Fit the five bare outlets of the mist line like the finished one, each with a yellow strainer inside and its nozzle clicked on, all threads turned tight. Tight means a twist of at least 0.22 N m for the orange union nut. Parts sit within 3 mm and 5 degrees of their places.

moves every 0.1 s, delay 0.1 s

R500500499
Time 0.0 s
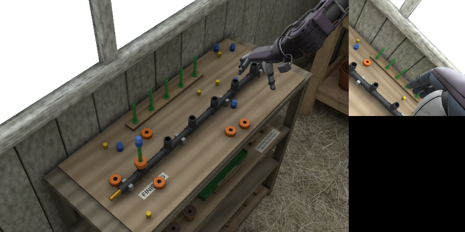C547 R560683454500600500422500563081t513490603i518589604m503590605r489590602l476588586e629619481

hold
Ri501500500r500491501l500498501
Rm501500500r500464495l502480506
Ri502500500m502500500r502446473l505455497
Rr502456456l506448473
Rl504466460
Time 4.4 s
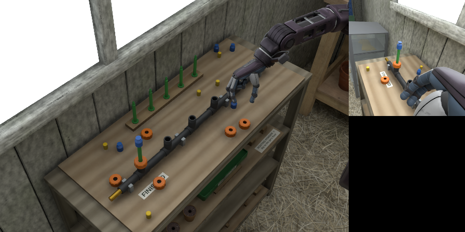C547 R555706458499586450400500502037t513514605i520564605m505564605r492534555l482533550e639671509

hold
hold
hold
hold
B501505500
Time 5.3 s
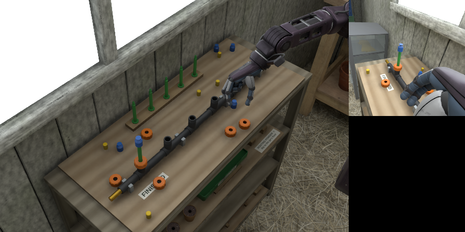C547 R547706453499587450400500503037t513514605i520564605m505564605r492534555l482533550e631671504

B515551496
B517556495
B518561495
B520565495
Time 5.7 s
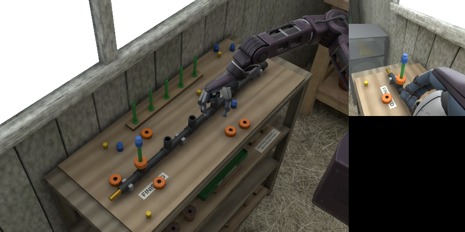C547 R528706441498587450400500504037t513514605i520564605m505564605r492534555l482533550e613671490

B520566495
B521568494
B520567494
B520565494
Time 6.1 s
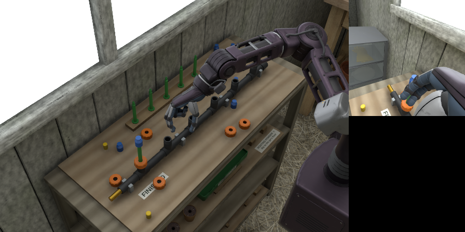C547 R505706427497587450400500506037t513514605i520564605m505564605r492534555l482533550e591671475

B518560495
B517554496
B515548496
B512541496
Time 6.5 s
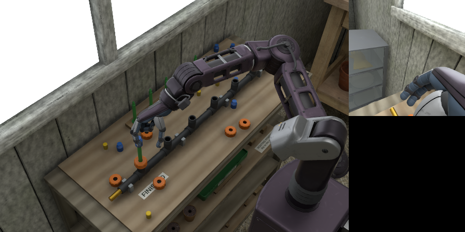C547 R484706415497587450400500507037t513514605i520564605m505564605r492534555l482533550e571671462

B509531497
B506522499
B504512499
hold
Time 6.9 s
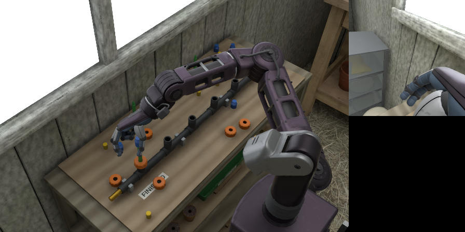C547 R476707409497587450400500508037t513514605i520564605m505564605r492534555l482533550e563671456

hold
hold
hold
hold
